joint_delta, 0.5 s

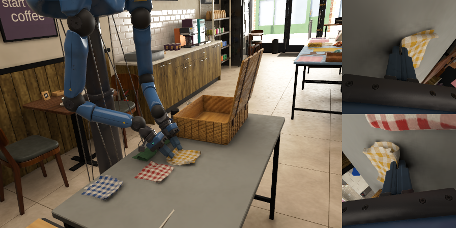R joints -25 -23 96 -10 -32 -61, 393 -94 821, 64 19 -74, -76 2 -65, 3. L joints -46 -14 90 -27 -41 -35, 393 -11 821, 63 -22 -75, 76 -1 64, 3. Torso joints 797. Base. Camera 996 -1052 1451, -49 80 -34, 87 49 -7

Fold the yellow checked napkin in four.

R504504507507486488519 L508502507511495483519
